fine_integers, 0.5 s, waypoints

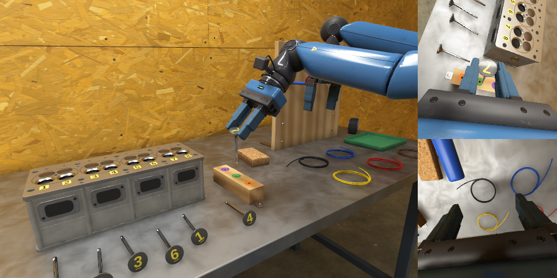R 519 61 1031, 7 6 -100, -5 -100 -7, 94. L 467 423 1018, 10 68 -73, 98 7 21, 31. Camera 5 764 1159, 84 -48 -27, -50 -86 -3
51883,6128,103099,-30734,769,-1080,9400,46692,42295,101842,-16909,-19774,-8784,3055

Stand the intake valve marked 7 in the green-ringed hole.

51882,6116,103101,-30731,769,-1082,9400,48910,40412,101088,-18543,-15118,-9513,2200
